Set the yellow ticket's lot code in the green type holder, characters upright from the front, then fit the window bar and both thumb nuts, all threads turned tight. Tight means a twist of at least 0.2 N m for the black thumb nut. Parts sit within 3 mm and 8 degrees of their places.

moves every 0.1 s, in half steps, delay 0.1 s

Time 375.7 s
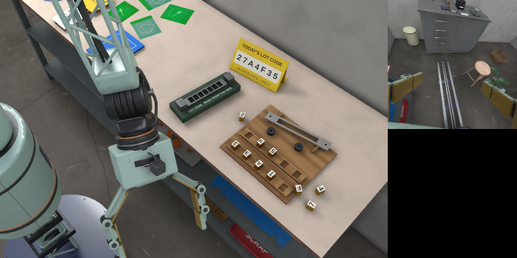C555 R479721327518577438410488458176e437541385

hold
B500505500
B500516500
B499531499
B498543499
B499550499
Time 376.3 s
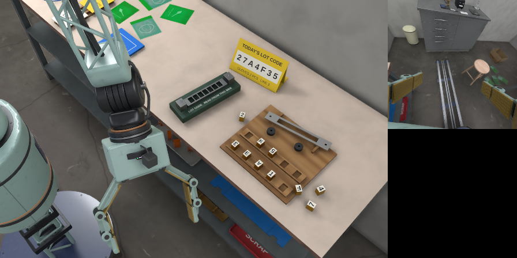C555 R473721334517577439410487459176e433541390

B499552499
B498547498
B499537498
B500524499
hold
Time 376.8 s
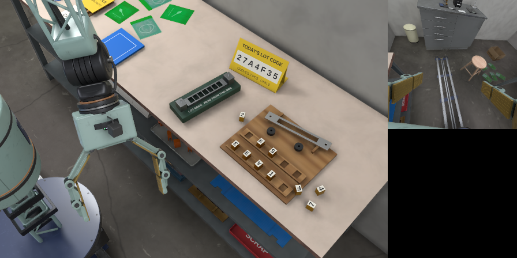C555 R456721351518577438410488459176e415541408

hold
hold
hold
hold
hold
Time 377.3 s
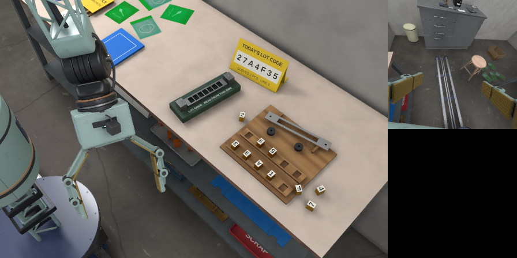C555 R455721351517577438410488459176e414541409

R504502506501502498500
R513508517504508495500
R530518539511520487500
R549528563518530481460
R563534583523538477460
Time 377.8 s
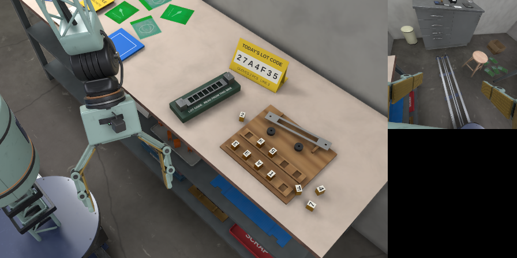C555 R460724357516579441405496469176e416542412

R574536595527546474460
R575538598527548474460
R577538598529548474460
R577538598529550474460
R578538597528552476460
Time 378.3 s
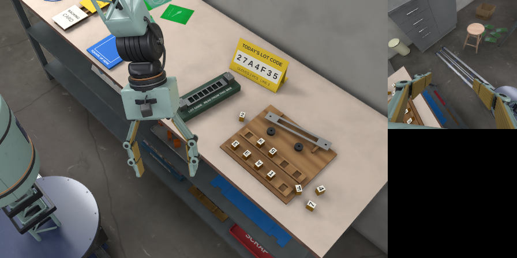C555 R480734383512587452404521516126e427549424

R579538599527552478460
R579538599529552479460
R577538598528552481460
R579538597528554482460
R579538597525554484473
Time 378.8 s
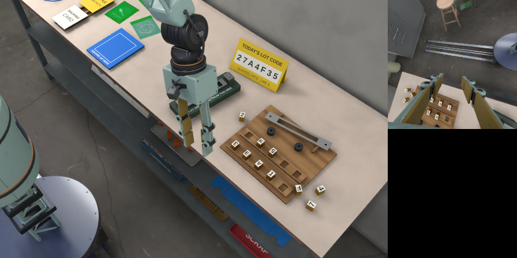C555 R500745411507594467430528566054e438559434

R578538597524556486500
R575540598524556487500
R578540597525556490500
R577538598525558490500
R578540597524558492500
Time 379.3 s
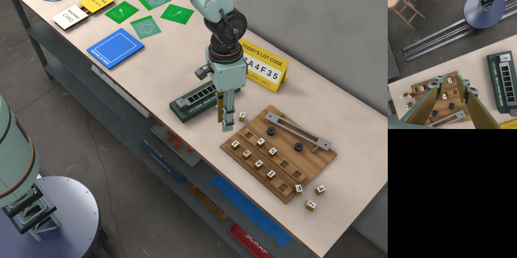C555 R522755438502599483479517596034e451573443

R574548595523556496500
R569556589520554497500
R554558569516542497500
R536550547514528497500
R520540522510514495500
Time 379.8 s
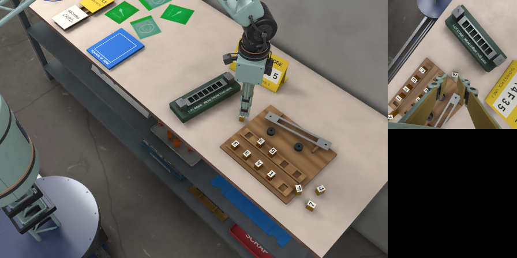C555 R539769461498600496527504596034e464592450

R509530505506504496500
R500516500
R499506497
hold
hold
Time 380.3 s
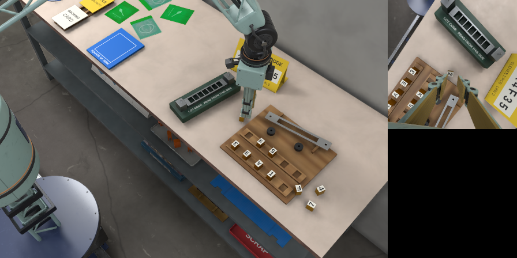C555 R541774463500600500530501595034e468598451

R500500500
hold
hold
R491504495500502500500
R483510489
R488520491
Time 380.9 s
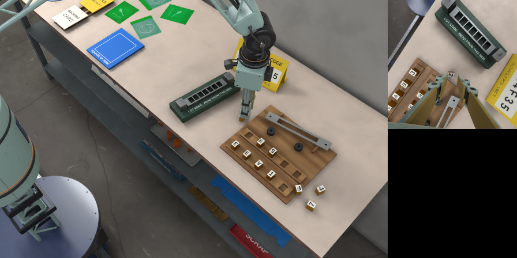C555 R539775462500600500531500595034e468598450

R497526497
R500522500
R500512500500500500482
R500506500
hold
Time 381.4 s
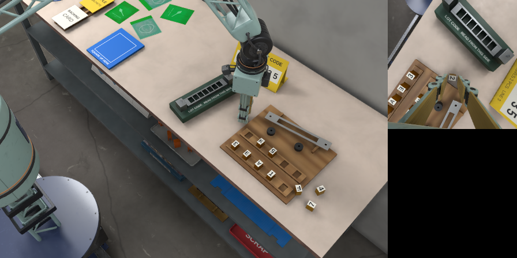C555 R538780461500600500531500595034e469600450

hold
hold
hold
R498498499
R500492500500500500492
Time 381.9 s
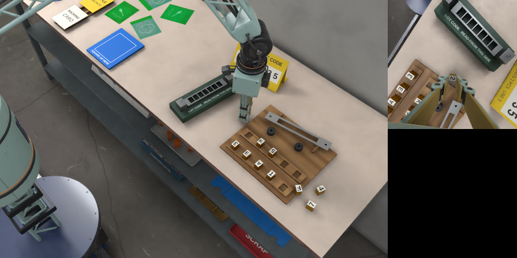C555 R538780461500600500531500595022e469600450

R500482500
R498462499
R496442501500496500500
R478426507500486500500
R456424516501474503500
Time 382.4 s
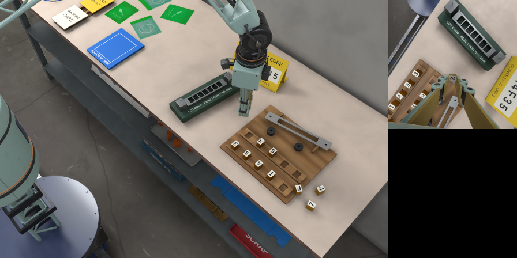C555 R538772461501600500530500595021e466594449

R426436526499458502500
R402454534499442504500
R387476540499434504500
R385492541499434504500
R392506539500436506500
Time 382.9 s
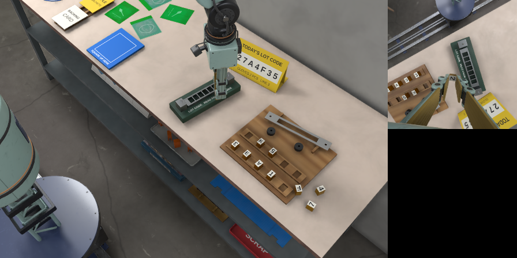C555 R514757470503600500480500598021e451575454

R400514534500442506500
R430520523500458506500
R458524515501476504500
R483524506501488504500
R496518501
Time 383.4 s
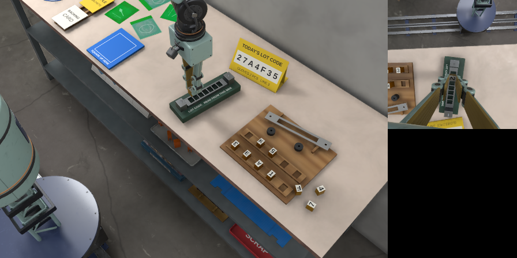C555 R494762476501600500444501583021e444570462

R500510500
R500504500
hold
hold
hold
hold
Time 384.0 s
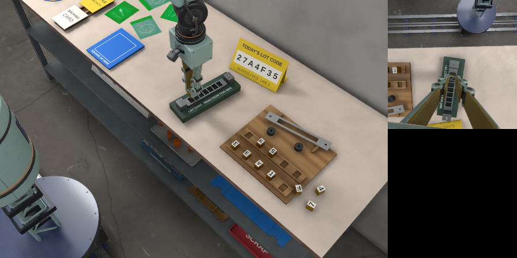C555 R494764476500600500443500582021e446572462

hold
R500504500
R500508500
R500518500
R500524500
R500528500
R500526500
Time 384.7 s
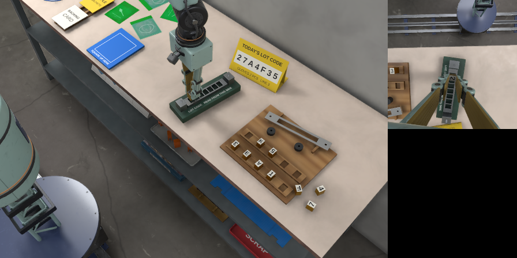C555 R494767476500600500443500582021e448575463

R500520500
R500512500
hold
hold
hold
